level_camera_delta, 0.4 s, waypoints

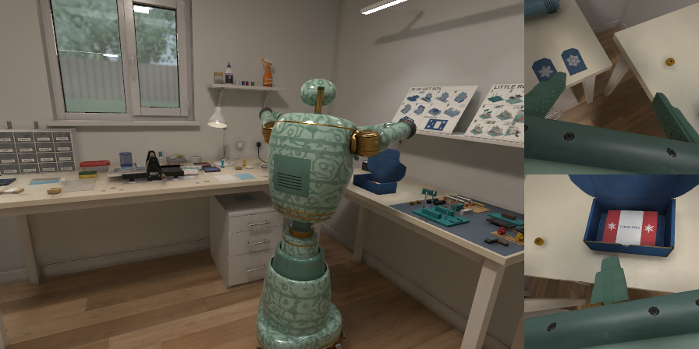R 558 300 1583, 55 70 46, 65 0 -76, 0. L 304 302 1760, 19 71 68, 97 0 -26, 110. Base. Camera 501, 1 26 97, 100 -4 0

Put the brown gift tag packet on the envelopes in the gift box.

R501500500500500501500 L501500500500500500500 B428444554
